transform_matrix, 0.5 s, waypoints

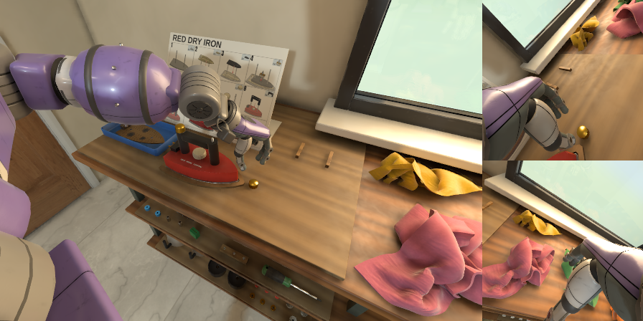R 462 -202 218, 0 0 -100, 100 0 0, 96, tips 15 -12 123, 21 106 124, 4 106 125, -13 107 122. L 481 283 99, -1 0 -100, -96 29 1, 36, tips 15 -21 125, 24 -72 125, 6 -72 125, -10 -40 66. Base. Head 41 43. Camera 175 54 458, 55 48 -68, 65 -76 0
right matrix: 0.000 1.000 0.000 0.462 1.000 0.000 -0.001 -0.202 -0.001 0.000 -1.000 0.218; gripper: 0.096; thumb: 0.015 -0.012 0.123; index: 0.021 0.106 0.124; middle: 0.004 0.106 0.125; ring: -0.013 0.107 0.122
left matrix: -0.290 -0.957 -0.007 0.481 -0.957 0.290 0.002 0.283 0.000 0.007 -1.000 0.099; gripper: 0.036; thumb: 0.015 -0.021 0.125; index: 0.024 -0.072 0.125; middle: 0.006 -0.072 0.125; ring: -0.010 -0.040 0.066
base: 0.000 0.000 0.000
head: 0.713 0.751

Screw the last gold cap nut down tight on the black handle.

right matrix: 0.000 1.000 -0.001 0.462 1.000 0.000 0.000 -0.202 0.000 -0.001 -1.000 0.218
left matrix: -0.118 -0.993 0.002 0.482 -0.993 0.118 -0.001 0.276 0.001 -0.002 -1.000 0.049; index: 0.023 -0.072 0.126; ring: -0.010 -0.040 0.065
head: 0.712 0.751
